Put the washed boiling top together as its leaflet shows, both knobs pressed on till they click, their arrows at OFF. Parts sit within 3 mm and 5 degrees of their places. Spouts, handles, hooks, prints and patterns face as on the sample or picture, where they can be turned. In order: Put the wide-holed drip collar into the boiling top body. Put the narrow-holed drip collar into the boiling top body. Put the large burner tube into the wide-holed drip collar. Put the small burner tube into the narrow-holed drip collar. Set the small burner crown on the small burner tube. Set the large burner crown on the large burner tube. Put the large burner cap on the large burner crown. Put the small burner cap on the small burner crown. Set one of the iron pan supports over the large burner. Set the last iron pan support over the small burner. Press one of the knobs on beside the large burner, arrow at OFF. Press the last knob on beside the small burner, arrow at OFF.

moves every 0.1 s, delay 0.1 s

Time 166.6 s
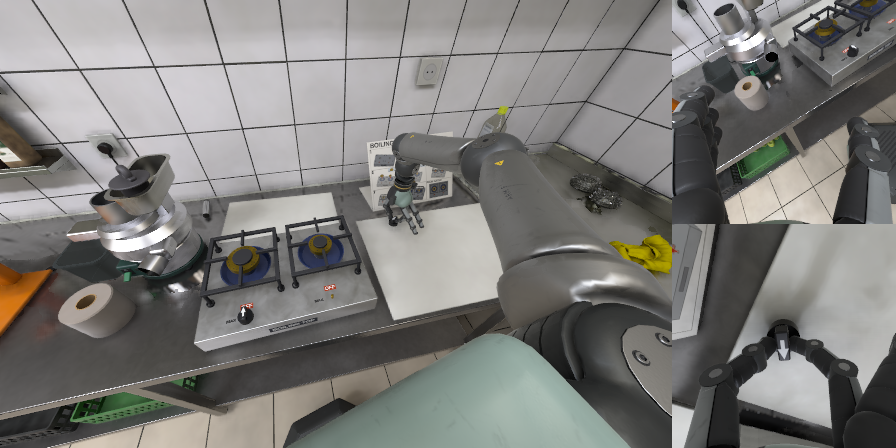C545 R558654412500600500573500432008t500484645i523600631m500509645r477600631e574555344 L373579231511551585590530470126t500576645i523426647m500426647r477426647e423569127 E476545

R501486499t500532481i500494505m500461471r500494505
R498473496500502500500i500494505r500493505
R495463491500505500500t500531482i500493505r500493505
R491459485500510500500i500493504r500493504
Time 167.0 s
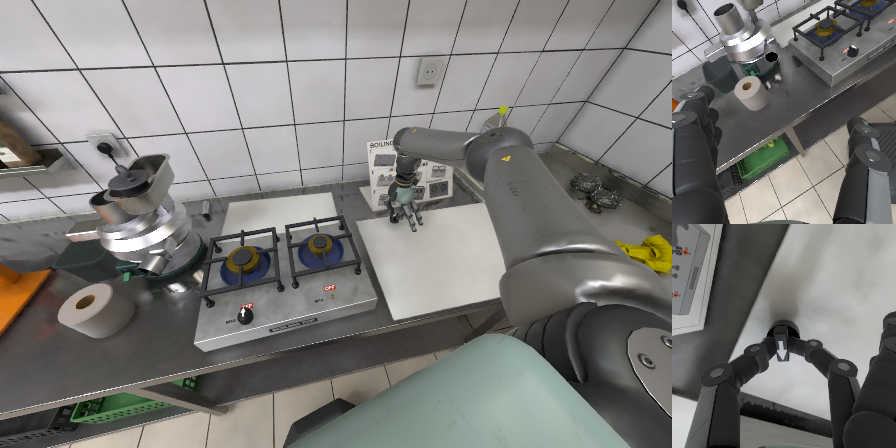C545 R558648411500600500572500431005t500486644i523594636m500509644r477593637e576551343 L373579231511551585590530470126t500576645i523426647m500426647r477426647e423569127 E476545

R486460477500515500500i500494504r500493504
R483466473500517500500i500494503r500493504
R482473473499518500500i500494503r500493504e514482491
R481479472499519500500i500496502r500493503e510482492
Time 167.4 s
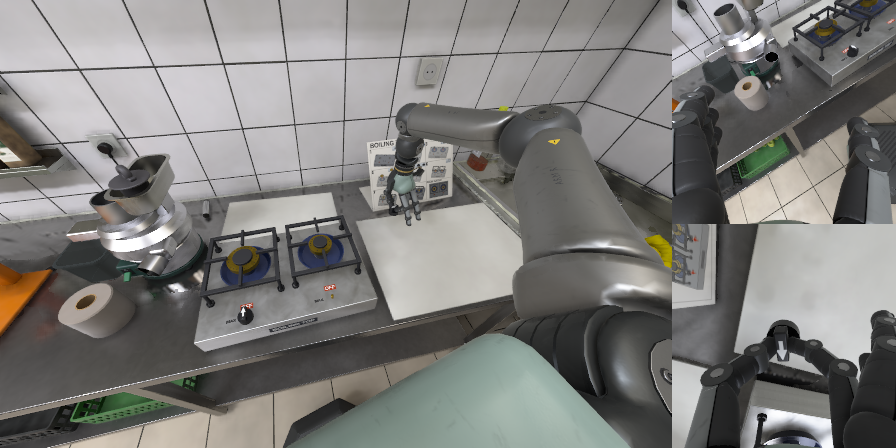C545 R551630401500600501554500416005t500486644i523585642m500509644r477584642e587540339 L373579231511551585590531470126t500576645i523426647m500426647r477426647e423569127 E476545

R481482472500519500500i500496502e509485493
R482485472500519500500e507485493
R483487472499519500500e505487494
R482488472499520500500i500497501e503488495
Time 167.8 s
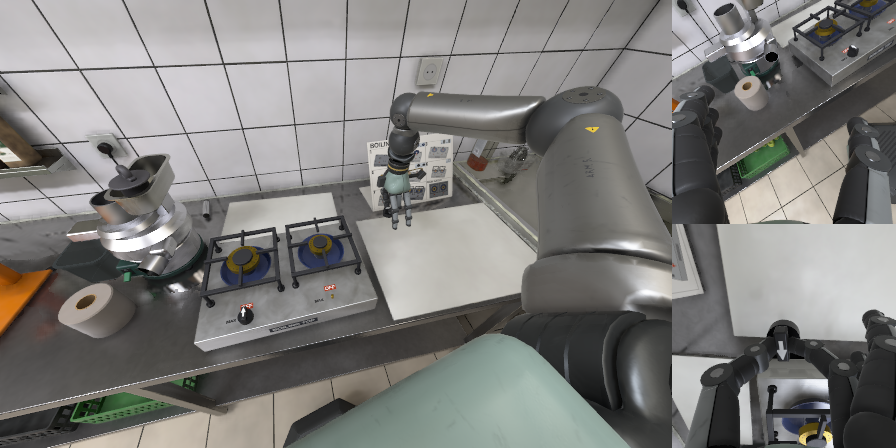C545 R544623391500600501531501405005t500486644i523581644m500509644r477578645e590534336 L373579231511551585590530470126t500576645i523426647m500426647r477426647e423569127 E476545

R482489472500519500500e502488495
R482490472500519500500e502491496
R482490472500519501500e501493497
R481491472500519501500e498489497
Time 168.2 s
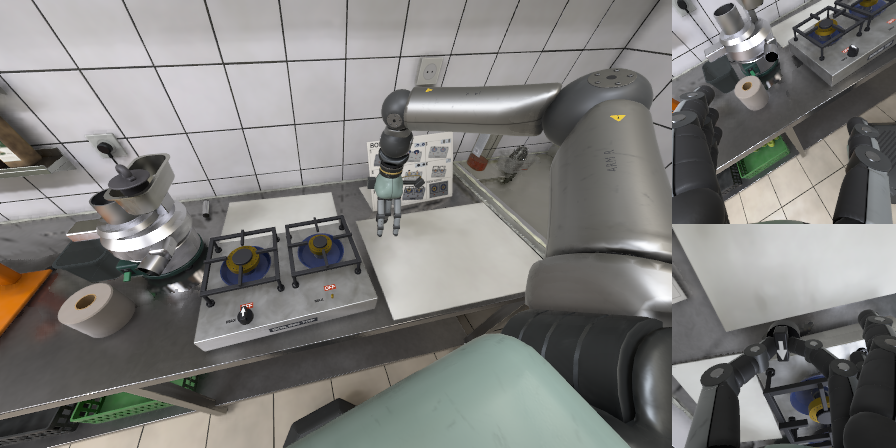C545 R535618377500600500499500400005t500486644i523577645m500509644r477578645e592529333 L373579231511551585590530470126t500576645i523426647m500426647r477426647e423569127 E476545

R482492472499519500500e496490498
R482491473499519500500e496493499
R482491473500519500500e495489498
R482491473500519500500e493487498
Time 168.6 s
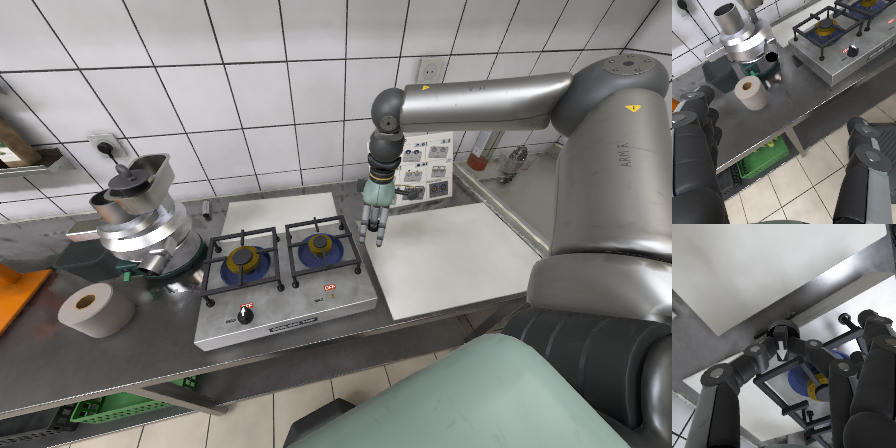C545 R527614365500600500470500404005t500486644i523577645m500509644r477578645e590524332 L373579231511551585590530470126t500576645i523426647m500426647r477426647e423569127 E476545

R483492472500519500500e493490499
R482493472500519500500
R482494472500519501500e491493501
R482495472499519501500e488488499
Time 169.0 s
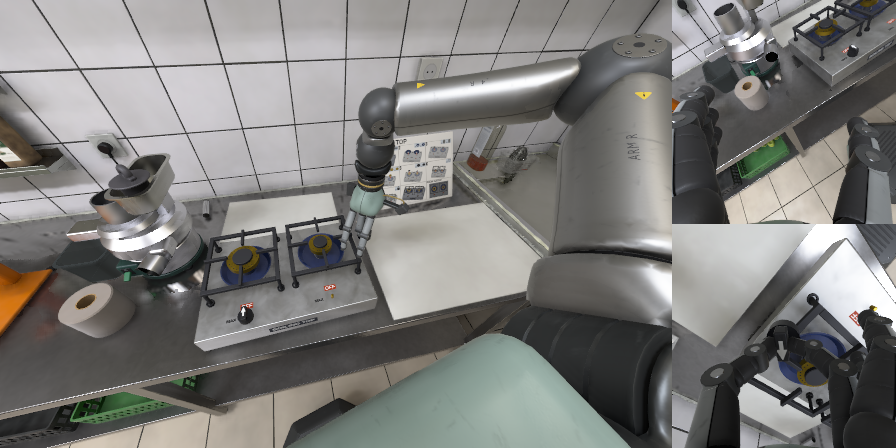C545 R520612354500600501448501415005t500486644i523577645m500509644r477578645e588521332 L373579231511551585590530470126t500576645i523426647m500426647r477426647e423569127 E476545

R483496472499519500500e487488499
R483498472500519500500e486493502
R482500472500519500500e486496504
R482503473500519500500
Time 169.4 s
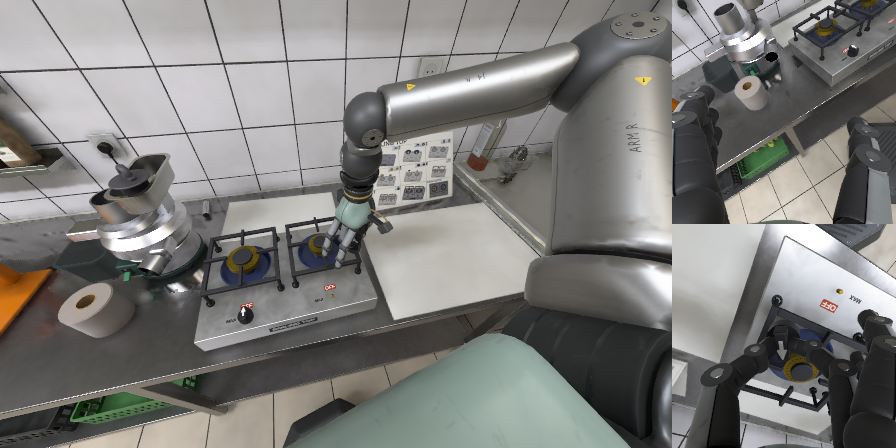C545 R511610340500600500423500436005t500486644i523577645m500509644r477578645e580516333 L373579231511551585590530470126t500576645i523426647m500426647r477426647e423569127 E476545

R483506473500519500500
R483512473500519501500
R484519474500518501500
R487526479500515500500
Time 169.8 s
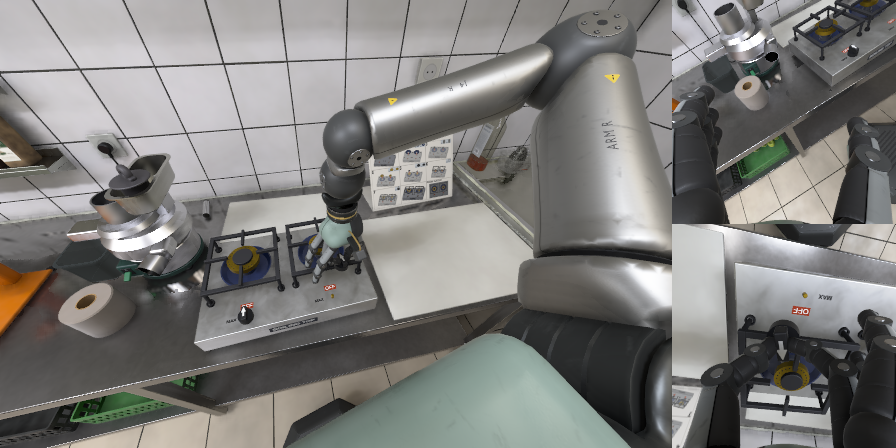C545 R504614330500600500410500457005t500486644i523577645m500509644r477578645e574517335 L373579231511551585590530470126t500576645i523426647m500426647r477426647e423569127 E476545

R491532485500511500500e479515511
R496529491500506501500e486514508
R499522495
R501512498
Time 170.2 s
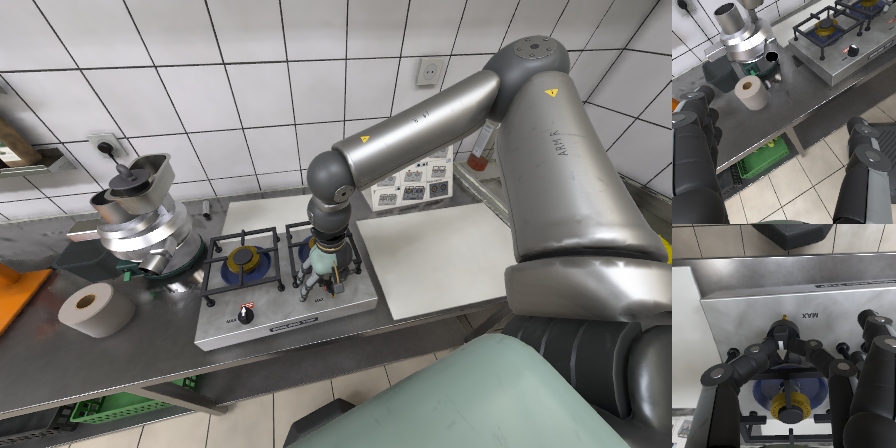C545 R500627323500600500404500473005t500486644i523577645m500509644r477578645e564524340 L373579231511551585590530470126t500576645i523426647m500426647r477426647e424569127 E476545

hold
hold
R501501499501501498500
R500503499501501496500
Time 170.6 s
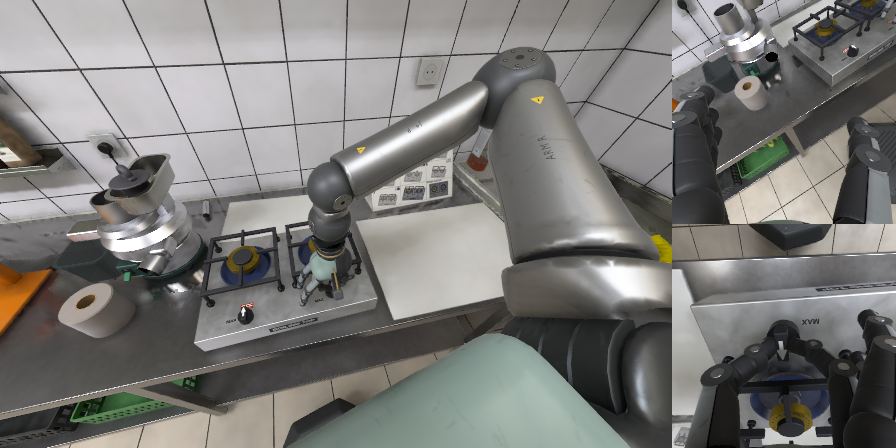C545 R499630323500600501404500474005t500486644i523577645m500509644r477578645e562525340 L373579231511551585590530470126t500576645i523426647m500426647r477426647e423569127 E476545

R499505499502501494500
R499506499502501494500
R501507499501501497500
R502508499
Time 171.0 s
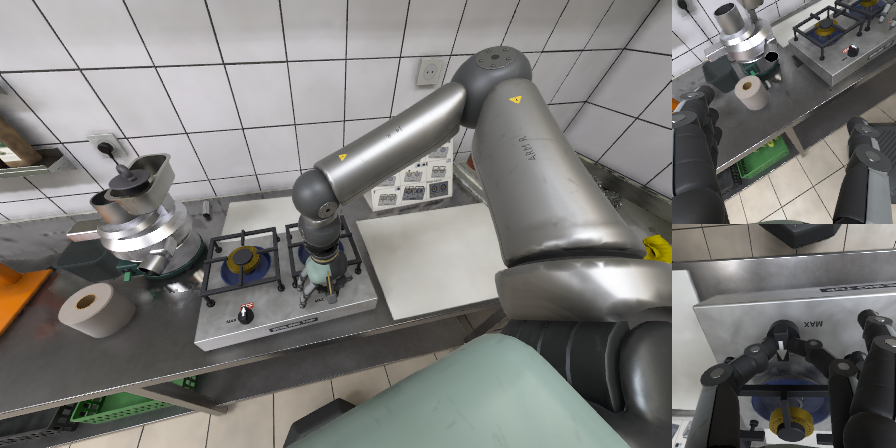C545 R499632322508600503404509475005t500486644i523577645m500509644r477578645e554526341 L373579231511551585590530470126t500576645i523426647m500426647r477426647e424569127 E476545

R502509500
R502509500500500500500
R501508499
R500507499
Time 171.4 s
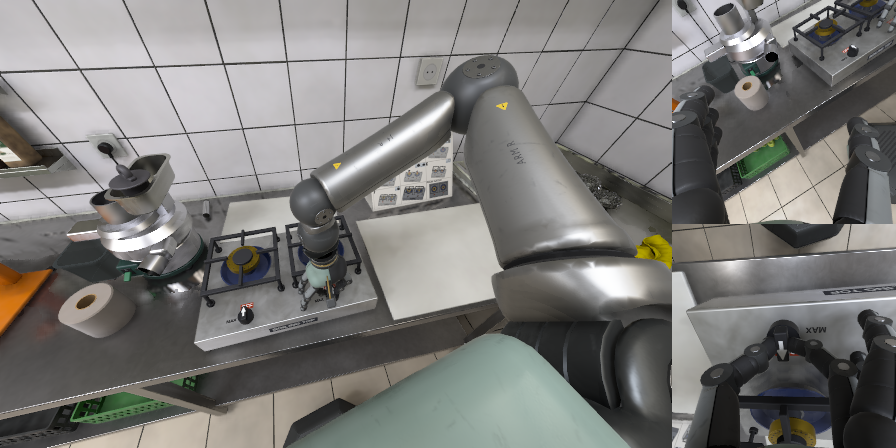C545 R499636322509600503403509476005t500486644i523577645m500509644r477578645e553528341 L373579231511551585590531470126t500576645i523426647m500426647r477426647e423569127 E476545

R501506499
R501508499m500461473
R501511499
R501512499m500461472
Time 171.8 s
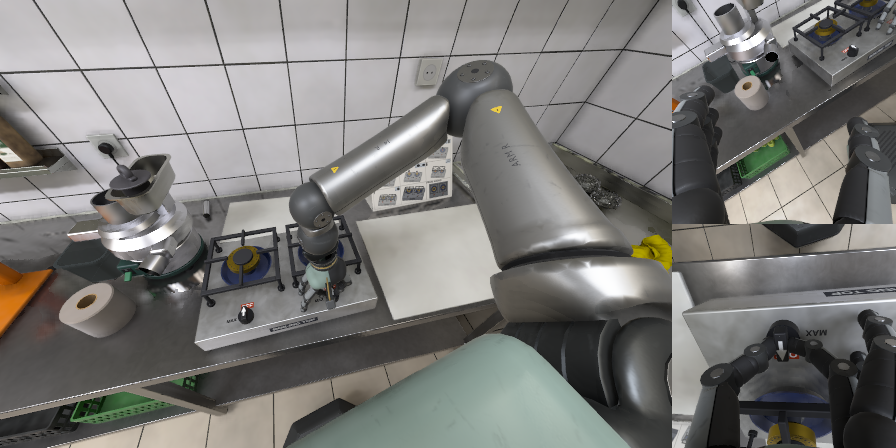C545 R499637323509600503403509476005t500486644i523577645m500509644r477578645e552529342 L373579231511551585590530470126t500576645i523426647m500426647r477426647e423569128 E476545

R501512499
hold
hold
R501508499
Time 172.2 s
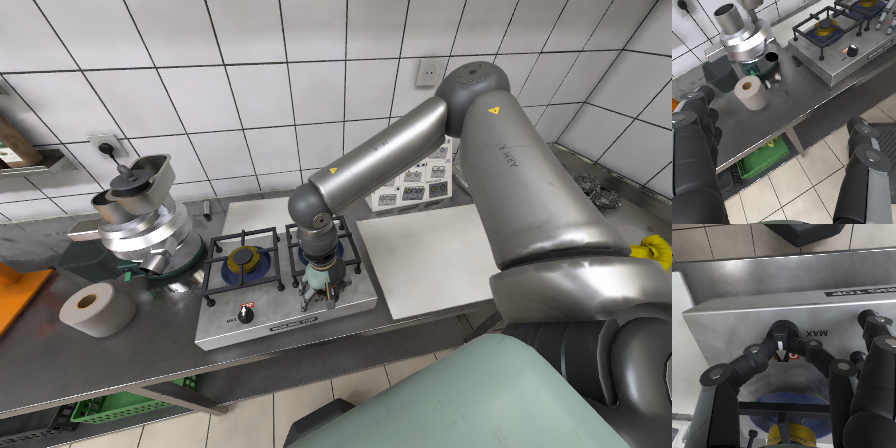C545 R499638323509599504403510476005t500485644i523577645m500509644r477578645e552529342 L373579231511551585590531470126t500576645i523426647m500426647r477426647e423569128 E476545

R501504499
R501500499e501497499
R501497499
R501496499
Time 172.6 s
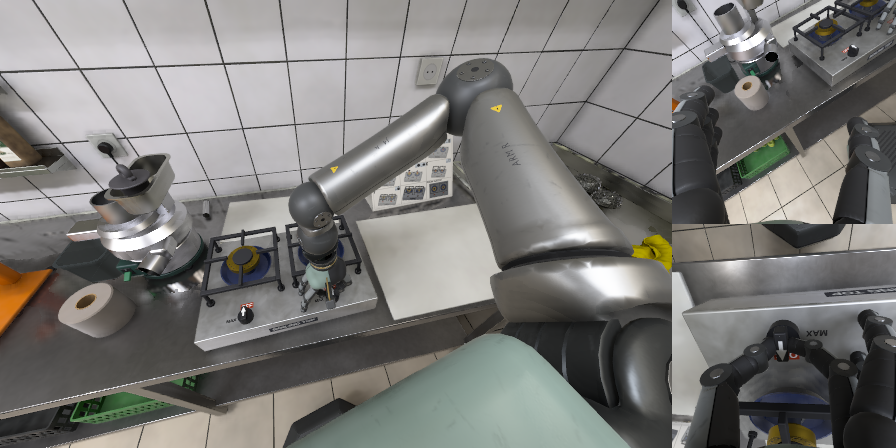C545 R499637322509600503403509476005t500485644i523577645m500509644r477578645e552528341 L373579231511551585590530470126t500576645i523426647m500426647r477426647e423569127 E476545

hold
hold
R501498499501500500500t500524487m500468480
R501499499t500509497m500488495
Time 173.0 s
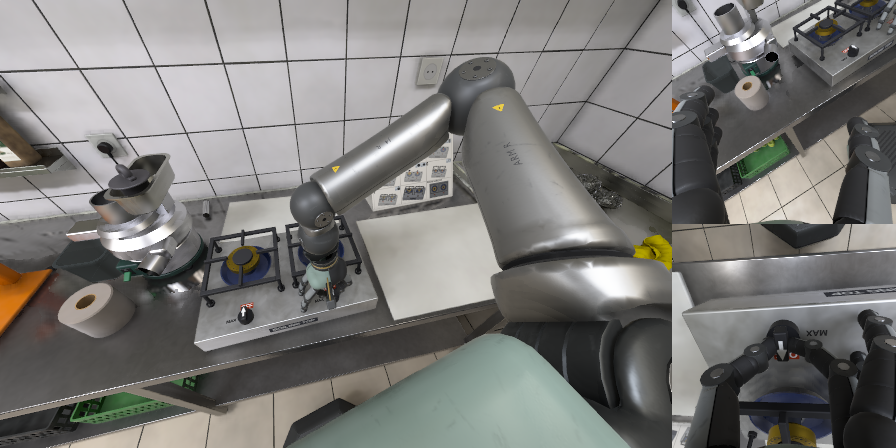C545 R499637322508600503403509476005t500485644i523577645m500509644r477578645e553528341 L373579231511551585590530470126t500576645i523426647m500426647r477426647e423569127 E476545

R501499499501500500500t500499500m500499500
Rm500501500
Rt500500499
Rt500500499m500501500
Rt500498499i500502499m500503500r500502499
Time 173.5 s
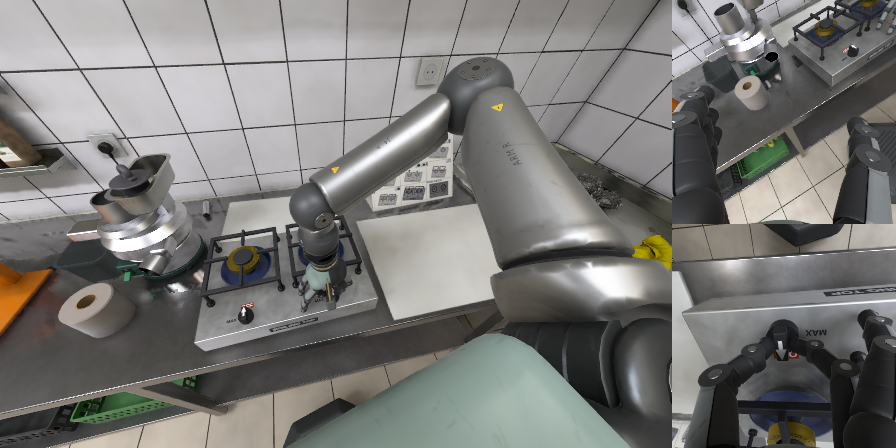C545 R499637322509600504403509476011t500482645i523577645m500511645r477578645e552528341 L373579231511551585590530470126t500576645i523426647m500426647r477426647e423569127 E476545

Rt500496499m500505500
Rm500505500
Rt500499500m500505500
R501500500
R502501500m500503501
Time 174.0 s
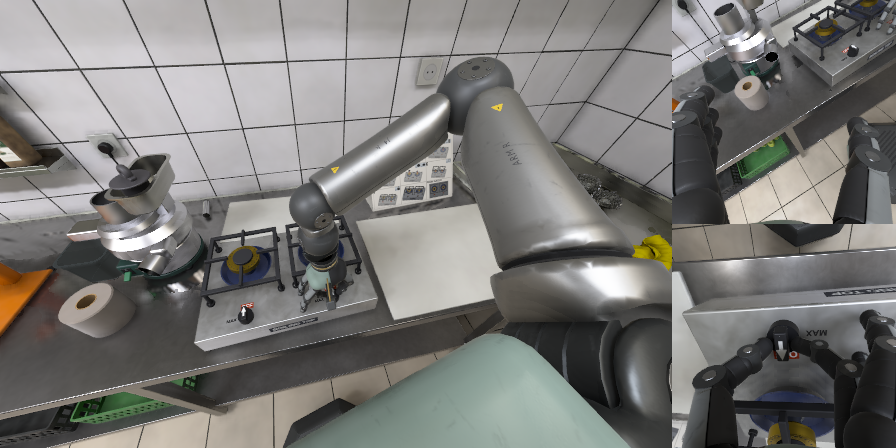C545 R499637322509600504403509476018t500479644i523579644m500515644r477579644e552528341 L373579231511551585590530470126t500576645i523426647m500426647r477426647e423569127 E476545

Rm500502501
hold
Rm500501501
hold
R502497500t500495500i500511494m500509502r500510495
R502490500t500491501i500514492m500515503r500513493
R502480501500499500500t500488501i500514492m500516502r500517490
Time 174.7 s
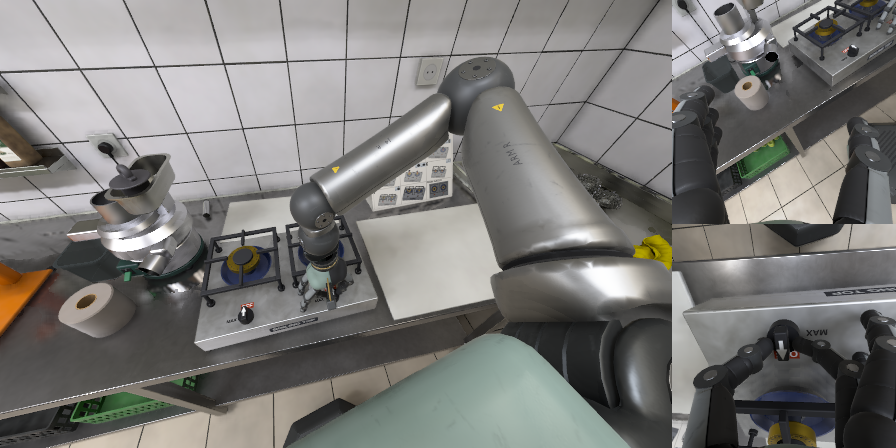C545 R499636322509600504403509476025t500478644i523585642m500520646r477585641e553527341 L373579231511551585590530470126t500576645i523426647m500426647r477426647e423569127 E476545

R504471503499497500500t500487500i500512492m500512500r500514490
R508470507498493500500t500487500i500510492m500510500r500509493
R512473511497489500500t500487500m500510500r500504496
R515478514495486499500t500488500m500510500e523486492
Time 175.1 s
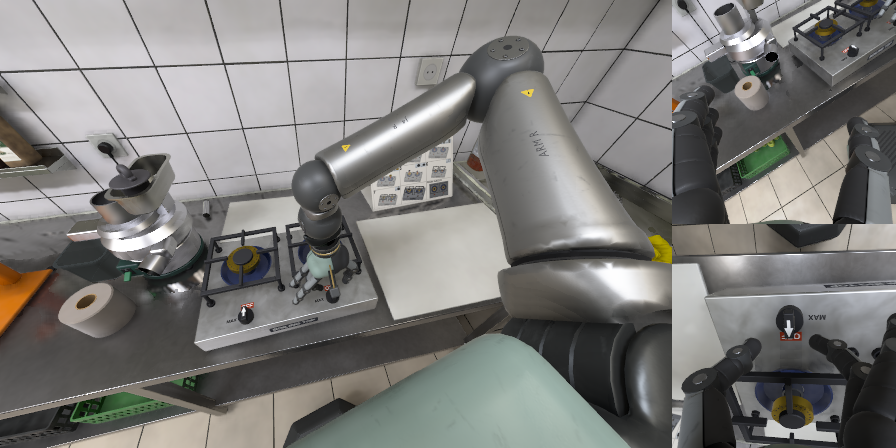C545 R501624325508600503406509468054t500464645i523599632m500536647r477599632e562520338 L373579231511551585590530470126t500576645i523426647m500426647r477426647e424569127 E476545

R517481516495484499500t500488500i500502498m500511500r500504496
R517483517495484499500t500488500m500511500r500504496
R517485517495483498500t500487500m500512500r500504496
R517487517495483498500t500488500m500511500
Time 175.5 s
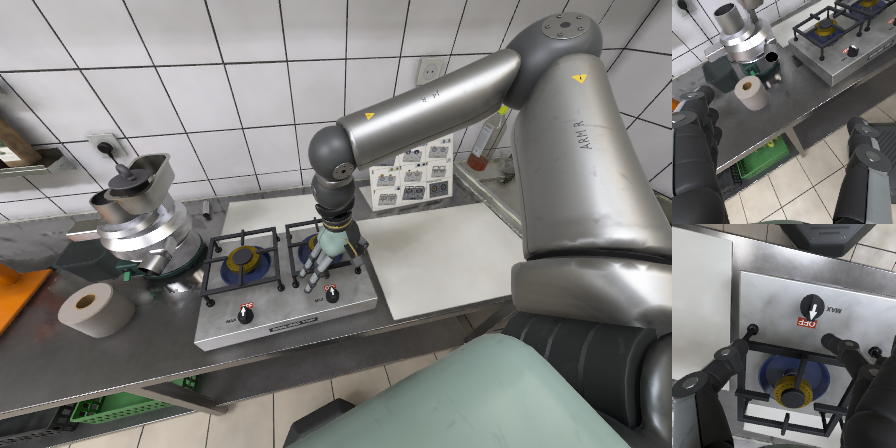C545 R508616332510599497416507446081t500450645i523602629m500549647r477599633e570516335 L373579231511551585590530470126t500576645i523426647m500426647r477426647e423569127 E476545

R517487517495483498500e506489493
R517487517495483497500e501482490
R517487517496484497500r500504496e497482490
R515488516497485497500
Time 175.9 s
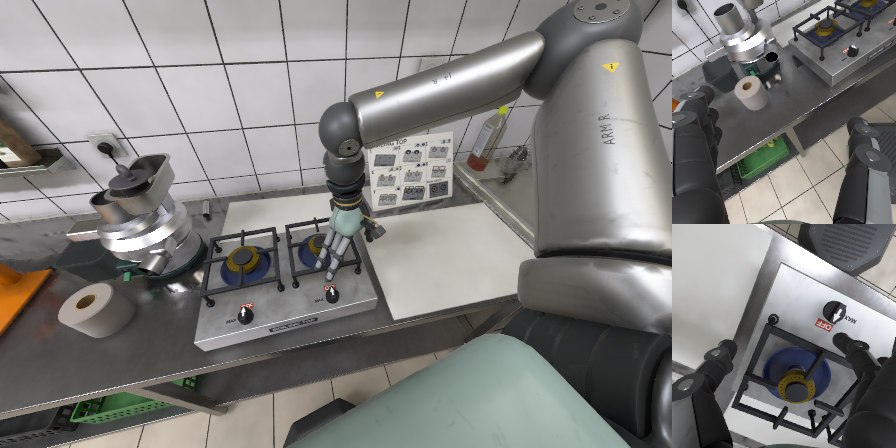C545 R515611340515599493433505426099t500441645i523602629m500558647r477598633e572510331 L373579231511551585590530470126t500576645i523426647m500426647r477426647e423569127 E476545

R513489513497486497500
R511492510498489498500
R509494508499493498500r500504496
R506496504499496499500
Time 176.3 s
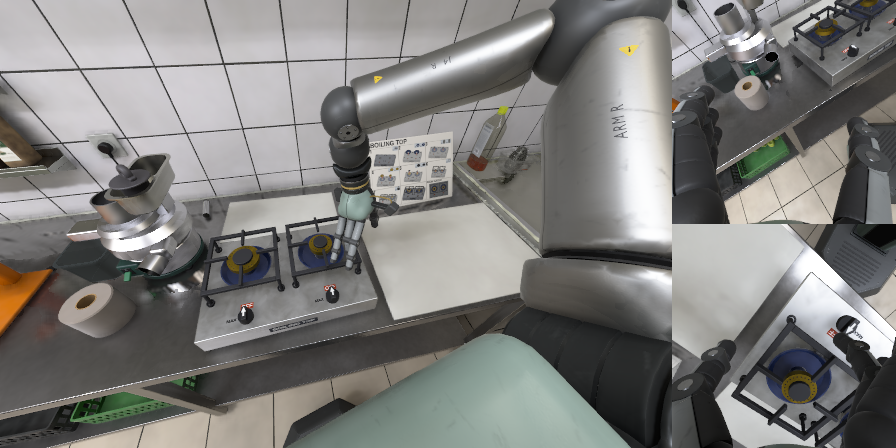C545 R519607345519598492447504415100t500441645i523602629m500558647r477598633e572508330 L373579231511551585590530470126t500576645i523426647m500426647r477426647e423569127 E476545

hold
hold
Rr500504496
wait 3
Rr500504496
hold
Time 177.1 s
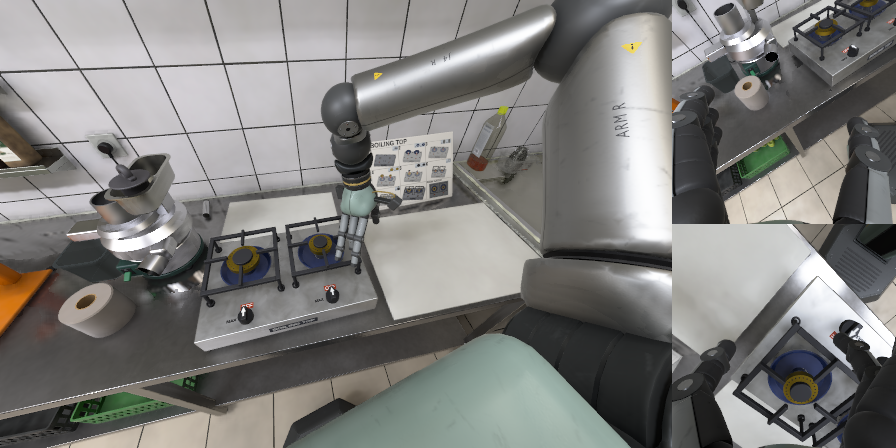C545 R521606346520598492450504413100t500440645i523602629m500558647r477597634e571507330 L373579231511551585590530470126t500576645i523426647m500426647r477426647e423569127 E476545

hold
hold
Rr500504497
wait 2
Rr500504496
hold
Rr500504497
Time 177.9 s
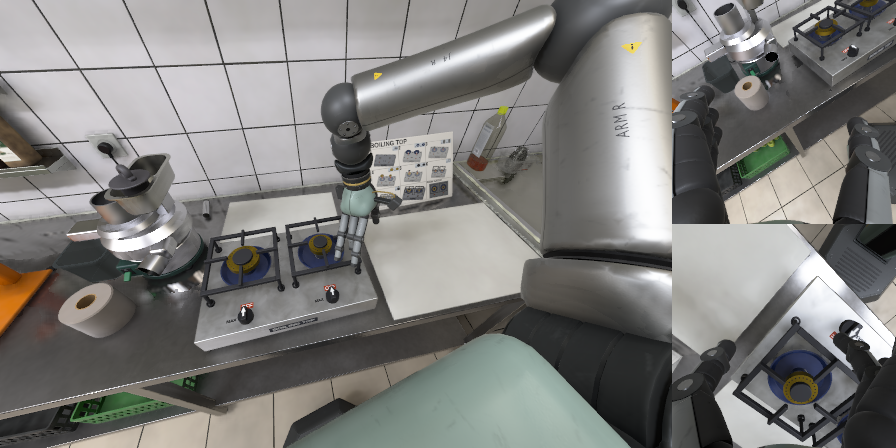C545 R521606346520598492450504413100t500440645i523602629m500558647r477600632e571507330 L373579231511551585590530470126t500576645i523426647m500426647r477426647e423569127 E476545

Rr500503498
Rr500503497
hold
Rr500502498
done
